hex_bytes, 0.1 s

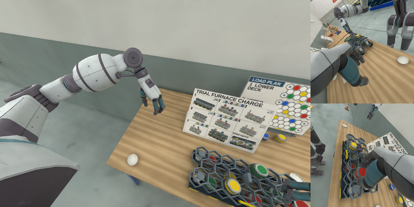R 484 494 6, 2 100 0, -64 1 77, 41, tips 22 28 153, 34 89 155, 8 89 155. L -22 434 390, 0 100 0, -76 0 65, 57, tips 21 -19 153, 34 -96 155, 9 -97 154. Base. Head 20 46. Camera 674, 0 72 69, 100 0 0

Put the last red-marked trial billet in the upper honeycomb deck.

8138048397FF7FD7F2C6D800800800800800800800800800800800800800800800867800800800800800800800800800800800800800800
